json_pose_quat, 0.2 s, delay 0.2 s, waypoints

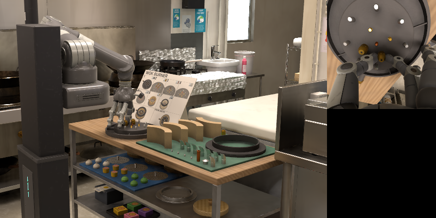R 448 304 62, 0 0 -100, -89 -46 0, 14, tips 0 -20 175, 30 100 174, 0 17 177, -30 97 176. Camera -743 -1750 632, 56 80 -21, 82 -57 1
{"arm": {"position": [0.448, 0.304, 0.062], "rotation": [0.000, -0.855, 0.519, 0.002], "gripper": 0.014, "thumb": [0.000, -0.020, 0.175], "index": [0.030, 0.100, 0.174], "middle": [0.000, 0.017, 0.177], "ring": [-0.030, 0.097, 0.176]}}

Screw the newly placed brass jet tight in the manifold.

{"arm": {"position": [0.449, 0.303, 0.062], "rotation": [0.000, -0.850, 0.527, 0.002], "gripper": 0.010, "thumb": [0.000, -0.021, 0.175], "index": [0.030, 0.099, 0.175], "middle": [0.000, 0.018, 0.177]}}
